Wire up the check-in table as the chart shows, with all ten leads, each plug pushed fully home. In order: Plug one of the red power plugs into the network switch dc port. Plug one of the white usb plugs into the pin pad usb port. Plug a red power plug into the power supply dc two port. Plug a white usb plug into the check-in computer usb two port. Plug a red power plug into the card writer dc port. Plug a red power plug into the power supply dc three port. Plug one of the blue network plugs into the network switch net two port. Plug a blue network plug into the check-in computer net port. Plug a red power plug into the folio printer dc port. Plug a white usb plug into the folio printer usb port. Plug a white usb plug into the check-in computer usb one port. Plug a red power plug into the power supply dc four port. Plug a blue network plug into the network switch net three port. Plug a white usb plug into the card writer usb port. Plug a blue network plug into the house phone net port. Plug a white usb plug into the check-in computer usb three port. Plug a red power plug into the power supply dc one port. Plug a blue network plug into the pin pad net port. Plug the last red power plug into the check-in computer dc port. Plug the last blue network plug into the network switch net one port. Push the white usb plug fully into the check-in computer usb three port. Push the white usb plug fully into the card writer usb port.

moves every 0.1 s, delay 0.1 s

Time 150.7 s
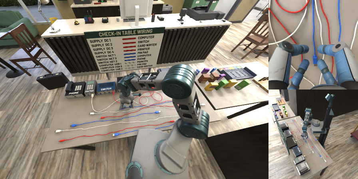C554 R488665330500600500438500422038t500472657i528500657m500528657r472500657e541561300 E516554

R495500498
hold
hold
R497509500
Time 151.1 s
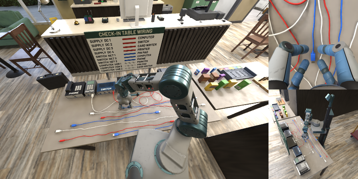C554 R486665330500600500440500420038t500472657i528500657m500528657r472500657e540561300 E516554

R495519500499500501500
R494522500
R496519499500500501500
R498514499
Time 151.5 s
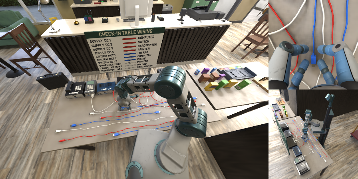C554 R484673330499600500440499420038t500472657i528500657m500528657r472500657e536564302 E516554

R499511499
R500506500
hold
hold
